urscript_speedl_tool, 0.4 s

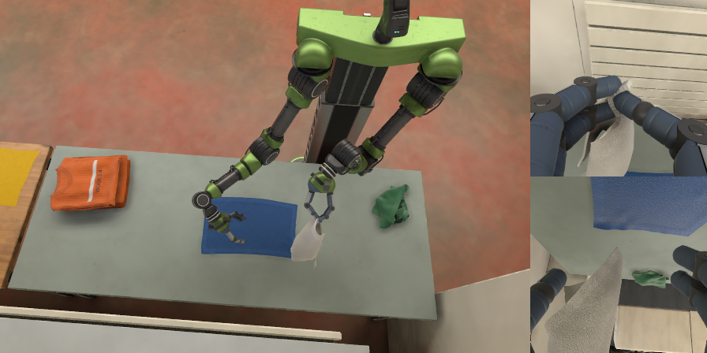R -79 1587 445, 70 71 -6, -7 15 99, 89, tips 0 -54 146, 12 53 147, -12 52 147. L 198 1188 375, -8 47 -88, -100 0 9, 0, tips 0 4 141, 12 -6 144, -12 -6 144. Base. Camera 2599, 1 91 40, 100 -2 0

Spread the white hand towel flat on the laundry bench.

speedl(in_tool([0.000, 0.000, 0.000, 0.00, 0.00, 0.00]), a=5) # right
rq_move(74) # right
set_thumb([0.000, 0.000, 0.000]) # right
set_index([0.000, 0.000, 0.000]) # right
set_middle([0.000, 0.000, 0.000]) # right
speedl(in_tool([0.000, 0.000, 0.000, 0.00, 0.00, 0.00]), a=5) # left
rq_move(255) # left
set_thumb([0.000, 0.000, 0.000]) # left
set_index([0.000, 0.000, 0.000]) # left
set_middle([0.000, 0.000, 0.000]) # left
set_base([0.000, 0.000, 0.000])
